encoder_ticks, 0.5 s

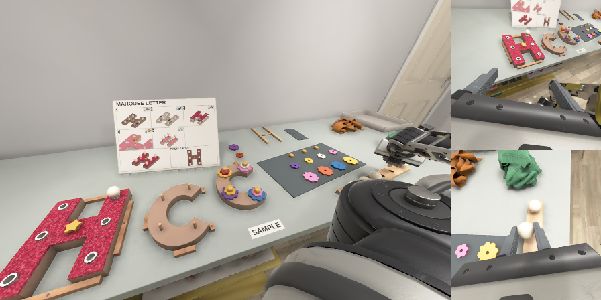R joints 82 130 -102 77 -128 43 67, -7 -859 69, -10 -75 -65, -99 11 3, 31. L joints 5 57 40 117 -67 97 -30, 348 326 221, 41 -72 -56, -87 -50 0, 110. Torso joints 290. Base. Head -44 32. Camera 104 -63 405, 61 -59 -52, -70 -72 0
2977,3530,885,2919,594,2538,2809,31,2101,2702,2507,3382,1290,3155,1707,110,290,0,0,2048,1546,2407

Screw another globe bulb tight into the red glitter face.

2892,3555,1011,3071,768,2616,2599,29,2103,2704,2506,3381,1292,3155,1709,110,288,0,0,2048,1545,2406
